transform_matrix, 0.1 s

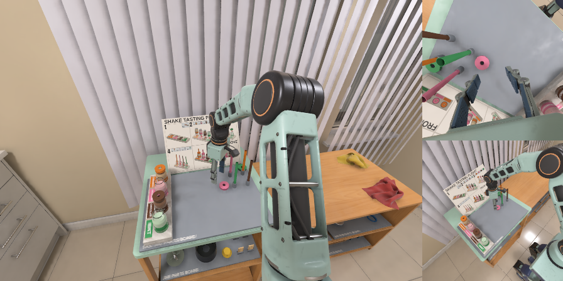R 567 -7 117, -1 0 -100, -79 61 1, 68. Base. Camera 7 120 699, 81 -14 -57, -17 -99 0
matrix: -0.612 -0.791 -0.005 0.567 -0.791 0.612 0.002 -0.007 0.002 0.006 -1.000 0.117; gripper: 0.068
base: 0.000 0.000 0.000

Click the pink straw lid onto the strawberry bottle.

matrix: -0.526 -0.851 -0.006 0.577 -0.851 0.526 0.002 -0.036 0.002 0.006 -1.000 0.094
